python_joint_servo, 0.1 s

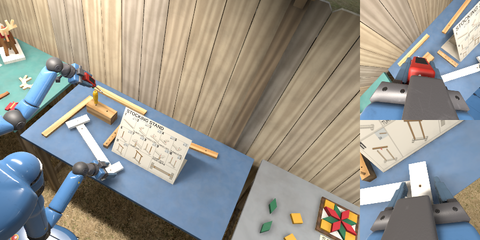R joints 9 -14 123 -22 -69 29, 461 -351 41, 56 -43 -71, -61 -79 0, 71. L joints -22 62 70 13 -90 -45, 749 -114 382, 52 -45 -73, -85 -40 -36, 46. Torso joints 611. Base. Camera -281 -731 1544, 63 6 -77, 26 -95 15
right.servo_j([0.152, -0.252, 2.143, -0.376, -1.200, 0.510])
right.gripper.move(0.071)
left.servo_j([-0.392, 1.087, 1.219, 0.224, -1.574, -0.786])
left.gripper.move(0.046)
torso.move(0.611)
base.move(0.000, 0.000, 0.000)

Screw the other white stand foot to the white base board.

right.servo_j([0.154, -0.251, 2.160, -0.372, -1.215, 0.501])
left.servo_j([-0.414, 1.105, 1.185, 0.206, -1.590, -0.804])
left.gripper.move(0.036)
